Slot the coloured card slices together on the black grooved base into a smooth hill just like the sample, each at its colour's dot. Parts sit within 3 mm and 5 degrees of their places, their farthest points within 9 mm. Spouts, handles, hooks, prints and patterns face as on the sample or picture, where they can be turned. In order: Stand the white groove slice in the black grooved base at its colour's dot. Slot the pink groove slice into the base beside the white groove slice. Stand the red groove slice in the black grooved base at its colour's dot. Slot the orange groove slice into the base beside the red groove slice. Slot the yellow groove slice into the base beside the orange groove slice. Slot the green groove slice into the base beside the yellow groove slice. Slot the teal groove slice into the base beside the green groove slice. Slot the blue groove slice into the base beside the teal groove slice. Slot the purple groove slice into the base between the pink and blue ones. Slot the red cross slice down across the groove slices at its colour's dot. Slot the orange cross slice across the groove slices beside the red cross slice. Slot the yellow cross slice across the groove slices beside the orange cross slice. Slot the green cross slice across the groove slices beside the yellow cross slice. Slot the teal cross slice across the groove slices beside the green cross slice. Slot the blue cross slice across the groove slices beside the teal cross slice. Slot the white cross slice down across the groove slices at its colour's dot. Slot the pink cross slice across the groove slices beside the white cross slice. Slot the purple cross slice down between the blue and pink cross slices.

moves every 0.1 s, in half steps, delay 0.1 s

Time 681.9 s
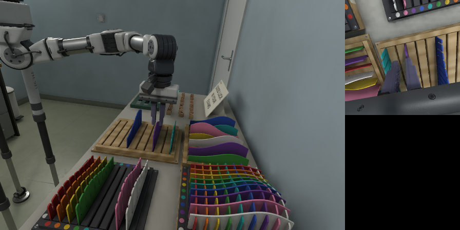C526 R496572389501600499401501511012e441521462

R560536583
R540556555
R520566528502500501500
R507564509
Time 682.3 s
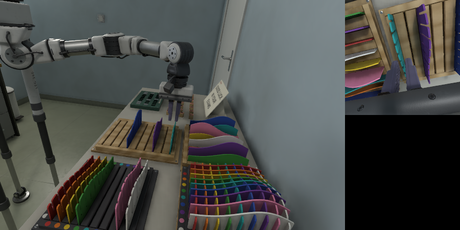C526 R508578406501600499401501511012e440525467

R501548503
R499528497
R500510500
hold
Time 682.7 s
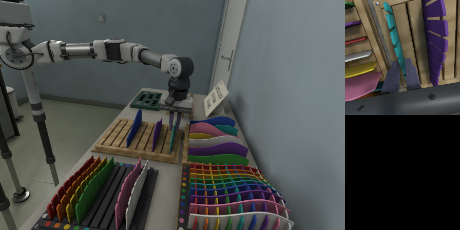C526 R509588407501600500401501511012e441530467

hold
hold
R500500500500500500488
hold
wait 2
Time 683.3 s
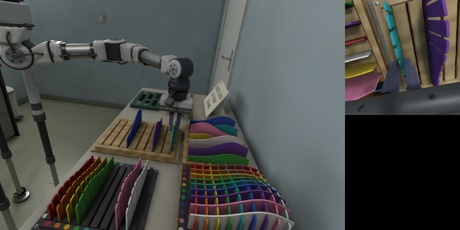C526 R509588407501600500401501511003e441530467

hold
hold
R500492500
R500476500
R500448500
